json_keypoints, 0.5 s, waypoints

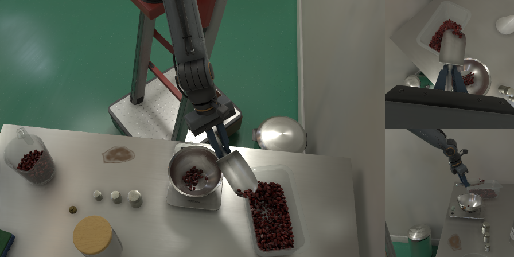R 276 682 161, -1 45 -89, 98 -15 -9, 17. Camera 659 1049 1205, -30 -40 -86, -79 62 -1
{"arm": {"points": [277.1, 627.2, 267.9, 257.8, 684.4, 162.6, 294.1, 678.8, 159.4]}}

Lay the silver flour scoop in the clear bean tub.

{"arm": {"points": [208.1, 758.1, 269.9, 213.2, 813.3, 163.0, 231.5, 804.6, 161.3]}}
